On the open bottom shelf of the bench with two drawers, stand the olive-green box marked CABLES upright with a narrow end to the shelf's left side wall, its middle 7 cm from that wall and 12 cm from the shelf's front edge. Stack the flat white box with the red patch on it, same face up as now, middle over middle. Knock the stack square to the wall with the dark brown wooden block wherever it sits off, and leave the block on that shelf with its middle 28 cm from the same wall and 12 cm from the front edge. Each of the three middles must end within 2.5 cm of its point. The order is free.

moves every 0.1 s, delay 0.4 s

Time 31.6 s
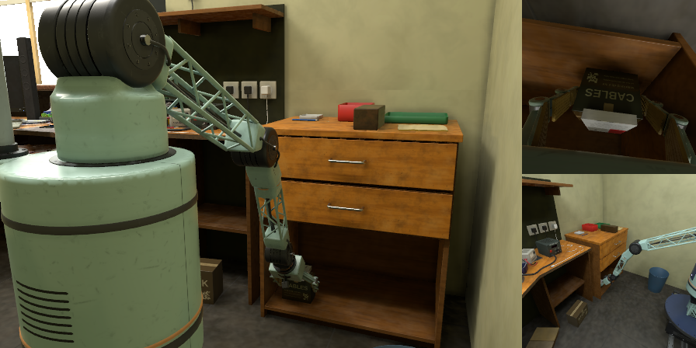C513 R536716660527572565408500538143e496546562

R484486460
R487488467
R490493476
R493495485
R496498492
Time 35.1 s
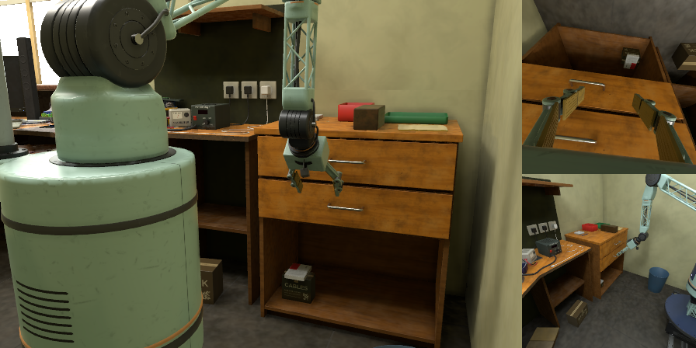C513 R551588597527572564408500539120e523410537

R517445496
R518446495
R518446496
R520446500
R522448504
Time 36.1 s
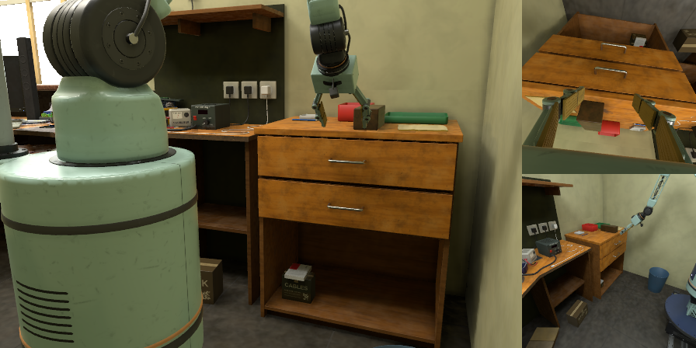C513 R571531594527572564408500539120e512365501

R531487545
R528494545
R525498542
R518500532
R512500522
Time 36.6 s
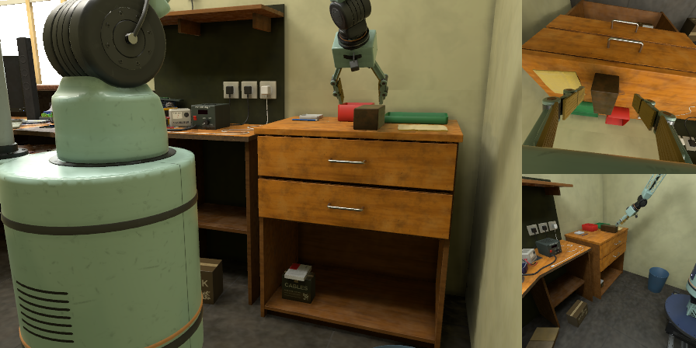C513 R586518610526573563408500539120e512365500

R506498512
hold
hold
hold
hold
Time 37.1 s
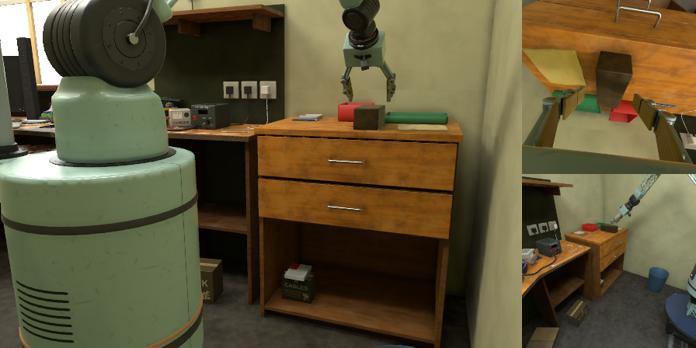C513 R597518626527573563408500539120e517375509

hold
hold
R499500501
hold
hold
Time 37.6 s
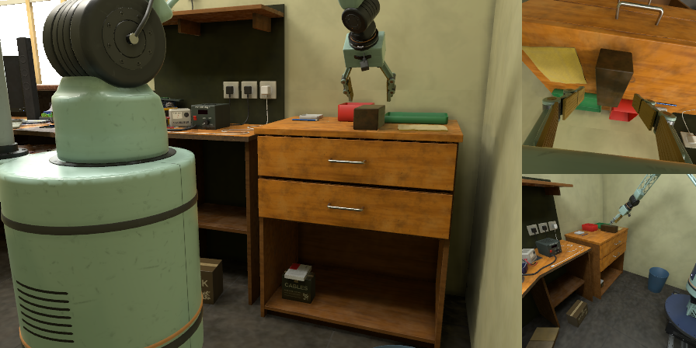C513 R597517627527572564408500539120e517375509

hold
R501505503
R503512507
R505520514
R506523518
R505525518
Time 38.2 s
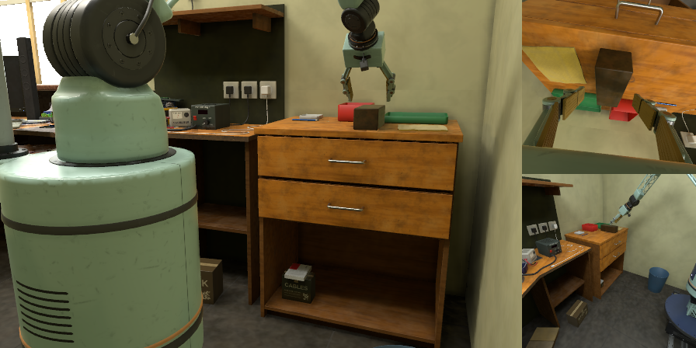C513 R597517627527572564408500539120e517375510

R506523517501500500500
R505518514
R505514511
R504511509
R504509508
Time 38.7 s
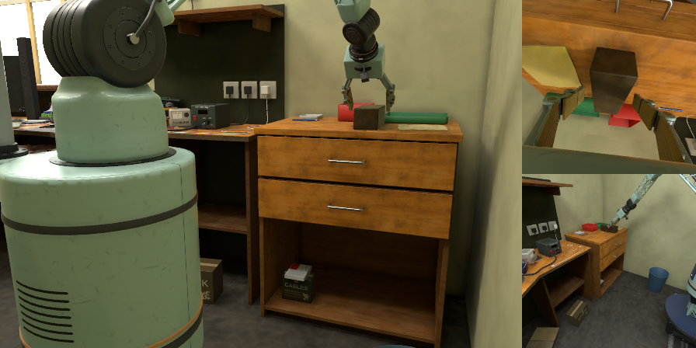C513 R599529635527573563408500539120e522386518

R502506504
hold
hold
hold
R500500500500500500460
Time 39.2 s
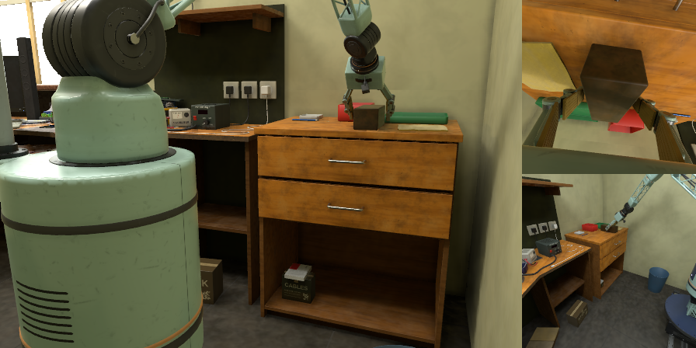C513 R601536640527572564408499539120e524392522

R500500500500500500460
R500500500500500500460
R500500500500500500460
R500500500500500500471
hold
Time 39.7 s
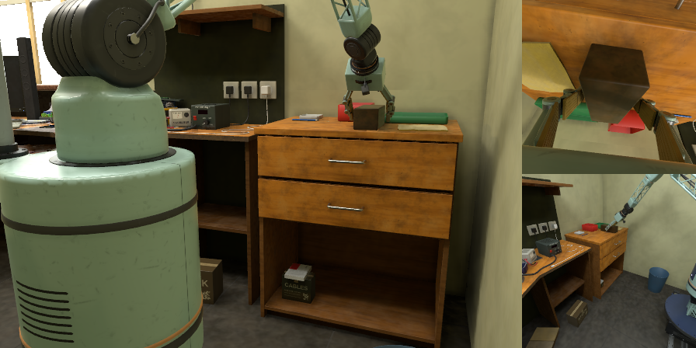C513 R601536640527572564408500539119e524392522

R500499500
R500495499
R499490496
R498482494
R497477492
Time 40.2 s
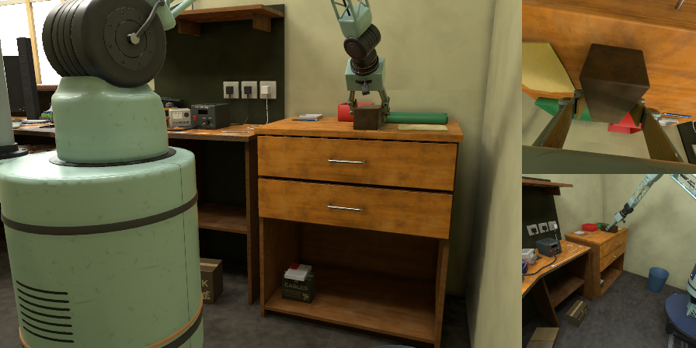C513 R601536640527572564408500539084e524392522

R496479493
R498483495
R499491497
hold
hold
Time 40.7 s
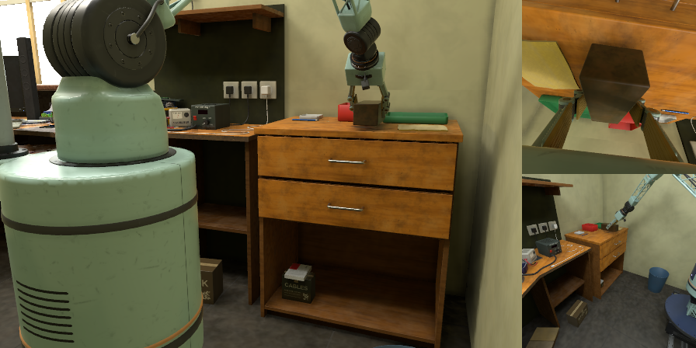C513 R600530637527572564408500539084e522386518

hold
hold
hold
hold
R496496492
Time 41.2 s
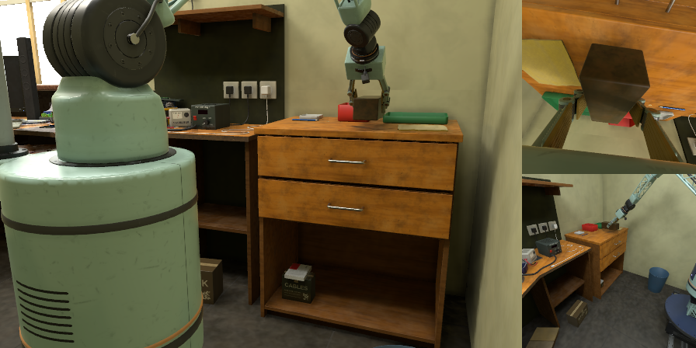C513 R600527636527572564408500539084e521385517

R491496482
R484495470
R478498460
R474498453
R471499449
R470500448
R470500449
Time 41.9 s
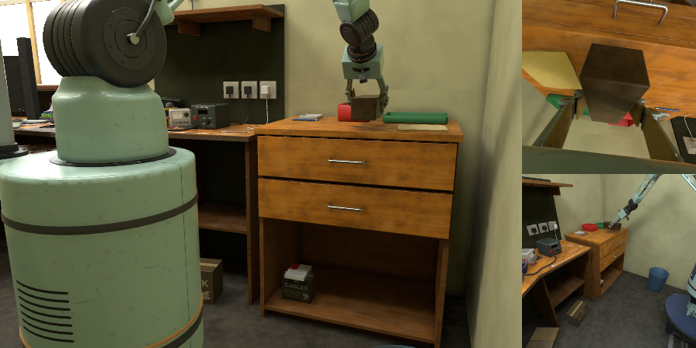C513 R595526626528571565408500540084e519378512

R470500449
R470500449
R471500450499499501500
R471503450
R472514454
